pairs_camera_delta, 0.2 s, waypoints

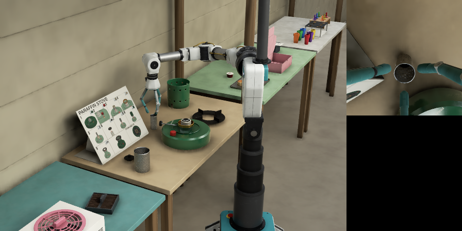R -115 -24 2920, 1 91 41, 100 2 -7, 49, tips 0 -31 200, 27 16 200, -27 15 199. Base. Camera 1288, -1 -91 -41

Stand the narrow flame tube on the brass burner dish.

position x=+1 y=+31 z=+14 grip=-1 thumb thumb_x=+0 thumb_y=+2 thumb_z=+0 index index_x=-1 index_y=+0 index_z=+0 middle middle_x=+1 middle_y=+0 middle_z=+0 | base forward=+0 left=+0 turn_left=+0.0
